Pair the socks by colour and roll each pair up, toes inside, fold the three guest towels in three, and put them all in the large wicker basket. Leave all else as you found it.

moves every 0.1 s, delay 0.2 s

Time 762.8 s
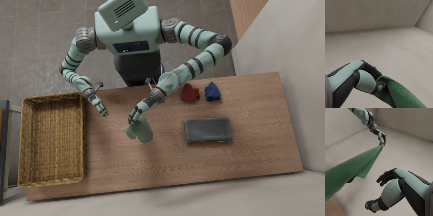C578 R424730295550553432532415458052t513507605i518572605m503572605e344765371 L473661275446553434534585541000t515465603i518452605m503453604e562670358

hold
hold
hold
hold
hold
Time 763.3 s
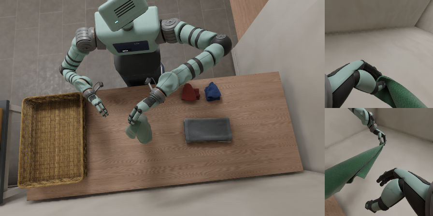C578 R424730295550553432532415458052t513507605i518572605m503572605e344765371 L473661275446553434534585541000t515465603i518452605m503453604e562670358

hold
hold
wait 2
Re490488498
Re477472495
Re473463493
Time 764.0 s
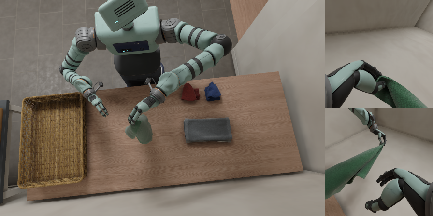C578 R424730295550553432532415458052t513507605i518572605m503572605e342763371 L473661275446553434534585541000t515465603i518452605m503453604e562670358

Re476461493
Re480460493
Re483460492
Re486460491 L500499502
Re489459490
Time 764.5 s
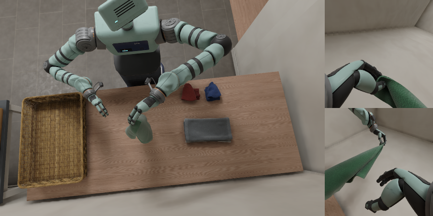C578 R424730295550553432532415458052t513507605i518572605m503572605e330742368 L473661275446553434534585541000t515465603i518452605m503453604e562670358

Re492467493
hold
hold
hold
hold
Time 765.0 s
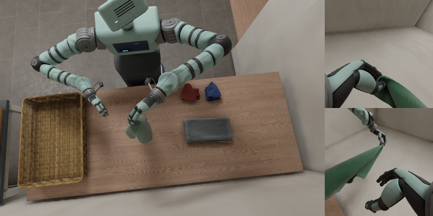C578 R424730295550553432532415458052t513507605i518572605m503572605e327729365 L473661275446553434534585541000t515465603i518452605m503453604e562670358

hold
hold
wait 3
R501499500502498498500
R502499499505497496500
R503500498508495495500
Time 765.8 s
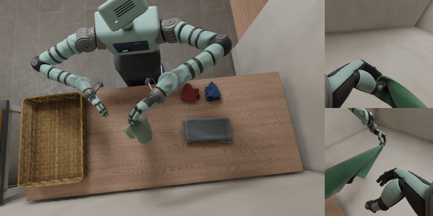C578 R424730295551553432532415457052t513507605i518572605m503572605e327729365 L473661275446553434534585541000t515465603i518452605m503453604e562670358

R504501497510494493500t500501500i500499500
R504501496510494492500m501499500
R504500497510494491500m501500500
R504500497510493491500m500499500
R504501496510493491500i500499500
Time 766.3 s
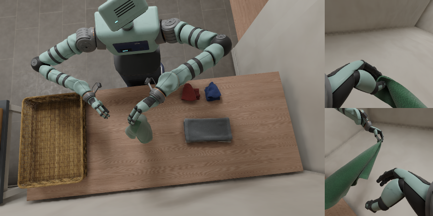C578 R426731293564556448526420446051t513507605i518571605m503571605e327729363 L473661275446553434534585541000t515465603i518452605m503453604e562670358

R504502496510493491500t500501500
R504501496509493491500
R504501496509492490500m500499500
R504501496509491490500i500499500m501500500
R504502495509490491500t500505500i500496500m500498500
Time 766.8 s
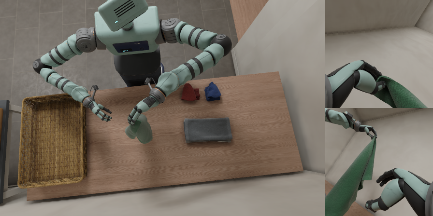C578 R429732291580551468521427435050t513508605i518570605m503571605e329732361 L473661275446553434534585541000t515465603i518452605m503453604e562670358

R504502495510490491500t500501500i500499500m501500500
R505502495510491491500t500504500i500497500m500498500
R505501495510492492500t500499500i500501500m500499500
R505501495510492492500
R505502496510492492500t500499500i500501500
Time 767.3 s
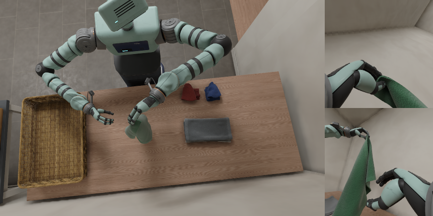C578 R432734288592540493521437426045t513511605i518567605m504569605e332733356 L473661275446553434534585541000t515465603i518452605m503453604e562670358

R505502496510493492500
R505502495510494492500t500501500i500499500
R505502495510494492500m500499500
R506502495510494492500m500499500e510509490
R506502495510494492500
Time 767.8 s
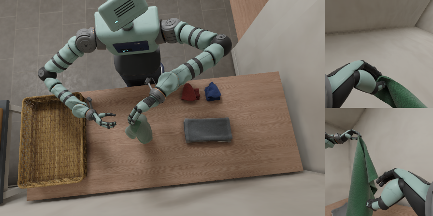C578 R434735286596524512524449417046t513510605i518568605m504569605e336734350 L473661275446553434534585541000t515465603i518452605m503453604e562670358

R506502496510494491500
R506502496510494491500m500499500
R506502495509494491500m500499500
R506502495509494491500t500505500i500497500
R506502496510494491500t500502500i500499500m500499500
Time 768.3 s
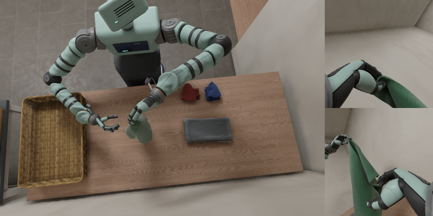C578 R437736283596504527527461412044t513511605i518568605m504568605e342739345 L473661275446553434534585541000t515465603i518452605m503453604e562670358

R506502496510493491500t500505500i500497500m500498500
R506502495510492491500t499500500i500499500m500499500
R507502495510492492500t500499500i500500501
R507502496509493492500t500499500i500501500m500499500
R507502496510493492500t500499500
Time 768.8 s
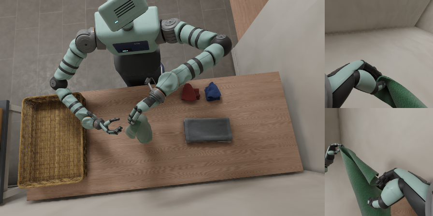C578 R441738280590481539534474410039t513514605i518565605m504566605e350743339 L473661275446553434534585541000t515465603i518452605m503453604e562670358

R507501496510492492500
R506501497508494493500
R504500498505496496500
R502499500503498498500
hold
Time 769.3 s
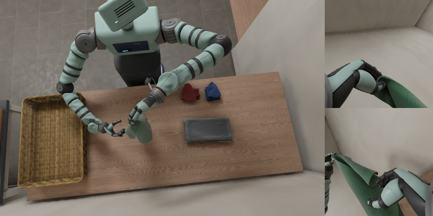C578 R444739277580461545543484411040t513513605i518566605m504565605e357746335 L473661275446553434534585541000t515465603i518452605m503453604e562670358

hold
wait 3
R499498501
hold
hold
hold
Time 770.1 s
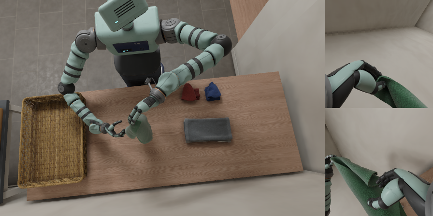C578 R444739277579460546543485411040t513513605i518566605m504565605e357746335 L473661275446553434534585541000t515465603i518452605m503453604e562670358

R503499500502497498500i500499500
R506499498504494495500t500501500i499500500
R509498497506492493500i500499500
R511497496508490492500
R510496496509490492500t500505500i500497500m500498500
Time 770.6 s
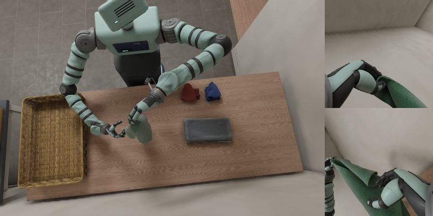C578 R446739276573452549549487414039t513513605i517566605m504565605e362747333 L473661275446553434534585541000t515465603i518452605m503453604e562670358

R510496497509491493500t500501500i500498500
R509495498509493493500t500504500i500497500
R508494499508494494500t500499500i500499500
R506493499507494495500
R505493499507495496500t500499500
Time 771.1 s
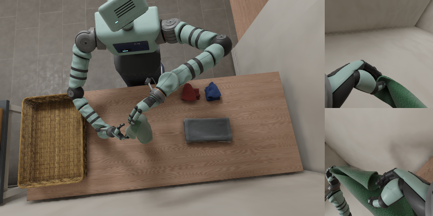C578 R450736274557435550562493422034t513517605i518563605m504563605e371748328 L473661275446553434534585541000t515465603i518452605m503453604e562670358

R505492500507496496500
R504491500506497496500m500499500
R503489501505498497500
R502488501505498498500t500501500
R502488501504498499500
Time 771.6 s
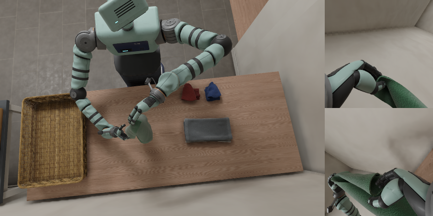C578 R453732273548425545567498426034t513516605i518563605m504563605e374748328 L473661275446553434534585541000t515465603i518452605m503453604e562670358

R501487501502499499500t500502500i500498500m500498500
R500487501t500505499i500497500
R500488501500501500500t500502500i500498500
R500489501500502500500t500503500i500499500
R499489501500502500500t500507499i500496499m500497499
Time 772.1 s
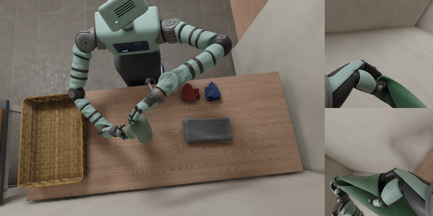C578 R453726272546423543568500427029t513519604i518560605m504561605e372746327 L473661275446553434534585541000t515465603i518452605m503453604e562670358

R499490501500502500500t500501500i500499500m500499500
R500492502t500506499i500496500m500497500
Rt500498501i500500501m500499501
Rt500503500i500498500m500499500
Rt500497500i500501500
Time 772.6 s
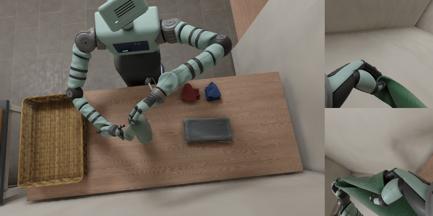C578 R453722272547422542566500425022t513523604i518557605m504558605e371745327 L473661275446553434534585541000t515465603i518452605m503453604e562670358

Rt500498500
Ri500501500
hold
hold
hold
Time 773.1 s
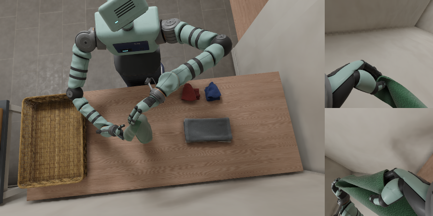C578 R453723272547422542566500425024t513521604i518558605m504558605e371745327 L473661275446553434534585541000t515465603i518452605m503453604e562670358

hold
hold
hold
hold
hold
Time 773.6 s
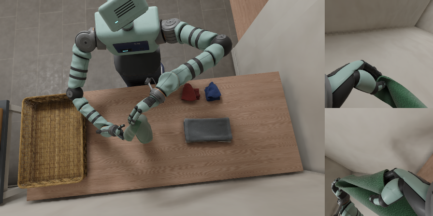C578 R453723272547422542566500425024t513521604i518558605m504558605e371745327 L473661275446553434534585541000t515465603i518452605m503453604e562670358

hold
R498498501499502500500
R496497501499504501500t500501500
R493497501499505501500t500505499i500498500m500499500
R492497501499506501500t500501500m500498500
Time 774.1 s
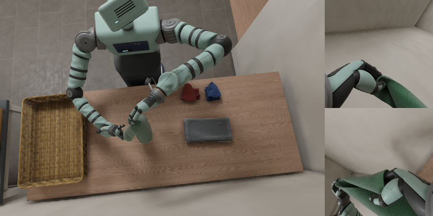C578 R453722272549423541564500423024t513521604i518558605m504558605e369746328 L473661275446553434534585541000t515465603i518452605m503453604e562670358

R492496501499506502500t500504500i500497500m500499500
R491496501498506502500t500500501i500499500m500499500
R491496500498506501500t500502500i500498500
R492496500499506502500t500507498i500495499m500497499
R491496501499507502500t500501500i500499500m499500500
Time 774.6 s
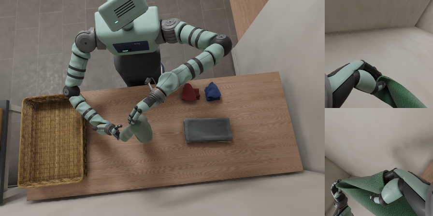C578 R448721272556426537554499416019t513524605i518555605m504557605e364746331 L473661275446553434534585541000t515465603i518452605m503453604e562670358

R491497501499507501500t500499500m500498500
R493497501499505501500
R495497501499503501500
hold
hold
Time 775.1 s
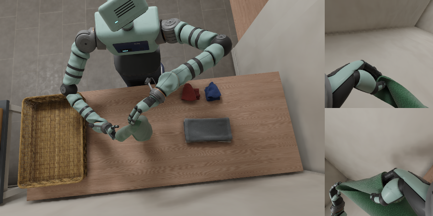C578 R444720271562428532545500411017t513525604i518554605m504554605e360747334 L473661275446553434534585541000t515465603i518452605m503453604e562670358

hold
hold
hold
hold
hold
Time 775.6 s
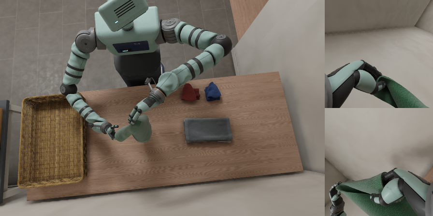C578 R444720271562428532545499411017t513525604i518554605m504554605e360747334 L473661275446553434534585541000t515465603i518452605m503453604e562670358

hold
hold
hold
hold
hold
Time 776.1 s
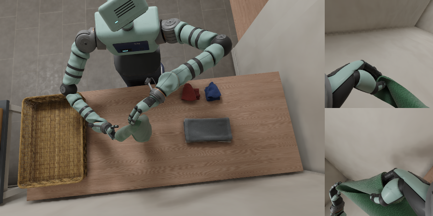C578 R444720271562428532545499411017t513525604i518554605m504554605e360747334 L473661275446553434534585541000t515465603i518452605m503453604e562670358

hold
hold
hold
hold
hold
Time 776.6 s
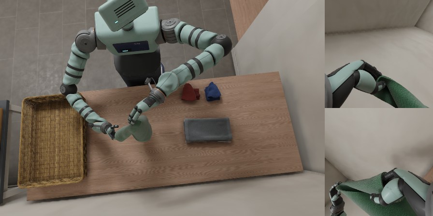C578 R444720271562428532545499411017t513525604i518554605m504554605e360747334 L473661275446553434534585541000t515465603i518452605m503453604e562670358

hold
hold
hold
hold
hold
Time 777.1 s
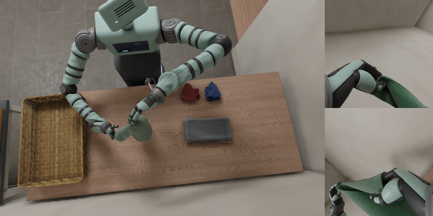C578 R444720271562428532545499411017t513525604i518554605m504554605e360747334 L473661275446553434534585541000t515465603i518452605m503453604e562670358

hold
hold
hold
hold
hold
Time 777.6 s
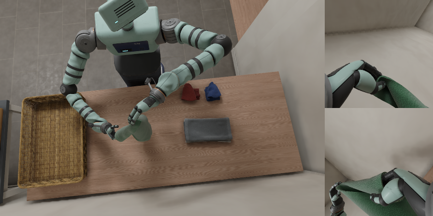C578 R444720271562428532545499411017t513525604i518554605m504554605e360747334 L473661275446553434534585541000t515465603i518452605m503453604e562670358

hold
hold
hold
hold
hold
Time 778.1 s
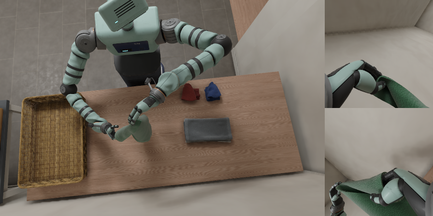C578 R444720271562428532545499411017t513525604i518554605m504554605e360747334 L473661275446553434534585541000t515465603i518452605m503453604e562670358

R499497501500501501500
R497496501500502502500m500501500
R495494500499503502500m500500501
R493493500498504503500m500501500
R493493500498504504500t500504499i500497499m500499499
R493494500499504504500t500501500i500499500m500499500
R493493500499504503500t500503500i500498500m500498500
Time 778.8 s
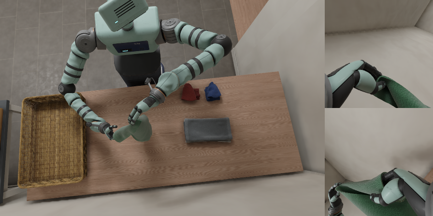C578 R442719271567431530540500409017t513525604i518554605m504555605e356745335 L473661275446553434534585541000t515465603i518452605m503453604e562670358

R493493500499503503500t500499501i500501501m500499501
R494493500498503504500t500503500i500498500m500499500
R494492500498503504500t499500500i500499500
R493492500499503503500t500499500i501500500
R494493500499503503500i500501500
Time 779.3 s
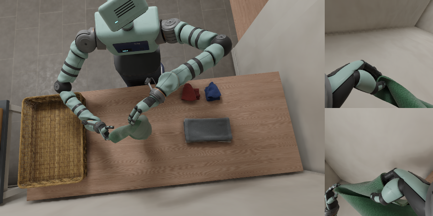C578 R438716270573437526534500406013t513527604i518552605m504553605e352742336 L473661275446553434534585541000t515465603i518452605m503453604e562670358

R494493500498502504500
R494493500498502504500
R495494500499502503500
R496495501500501502500
R498496501500501501500
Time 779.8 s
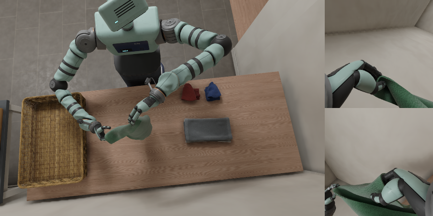C578 R435713269578443524530500404014t513526604i518553605m504553605e348738338 L473661275446553434534585541000t515465603i518452605m503453604e562670358

hold
hold
hold
hold
hold
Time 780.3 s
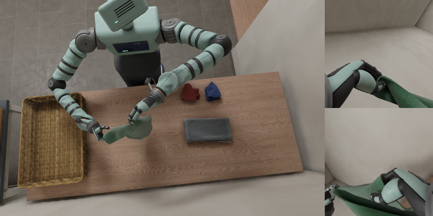C578 R434712269579444523529500404014t513526604i518553605m504553605e348738338 L473661275446553434534585541000t515465603i518452605m503453604e562670358

hold
hold
hold
hold
hold
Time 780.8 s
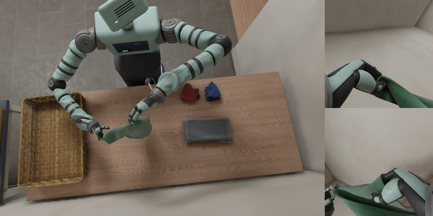C578 R434712269579444523529500404014t513526604i518553605m504553605e348738338 L473661275446553434534585541000t515465603i518452605m503453604e562670358

hold
hold
hold
hold
hold
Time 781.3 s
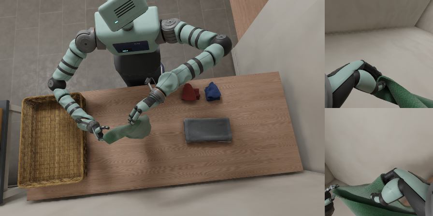C578 R434712269579444523529500404014t513526604i518553605m504553605e348738338 L473661275446553434534585541000t515465603i518452605m503453604e562670358

hold
hold
hold
hold
hold
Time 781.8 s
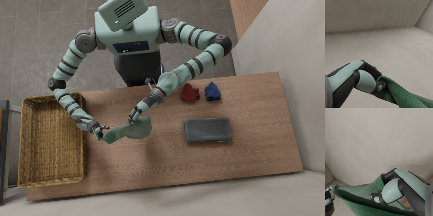C578 R434712269579444523529500404014t513526604i518553605m504553605e348738338 L473661275446553434534585541000t515465603i518452605m503453604e562670358

hold
hold
R500498501
R499497500499501501500
R498496498499502502500
R497495497499502503500t500501500
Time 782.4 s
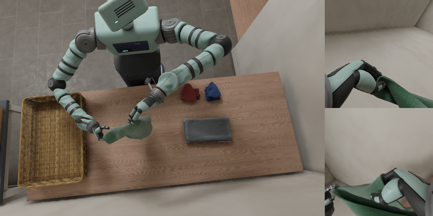C578 R434712268580444523528500404014t513526604i518553605m504553605e348737338 L473661275446553434534585541000t515465603i518452605m503453604e562670358

R497494497499502503500i500499500
R497494497499503503500
R497495497499503503500
R497495498499503502500
R498495498500503502500m500499500
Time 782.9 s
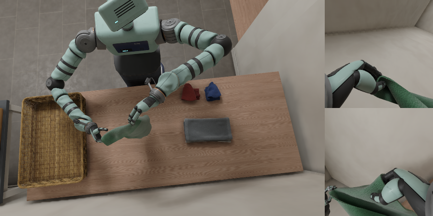C578 R433710266584449521524500403013t513527604i518552605m504553605e346734338 L473661275446553434534585541000t515465603i518452605m503453604e562670358

R498495498500502503500
R498496498499502502500
R498497499499502501500
R499497500
hold
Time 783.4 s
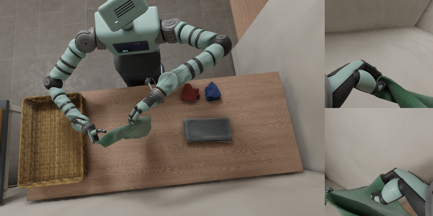C578 R431709264586453517519500402013t513527604i518552605m504552605e346733338 L473661275446553434534585541000t515465603i518452605m503453604e562670358

hold
hold
hold
R501498502
hold
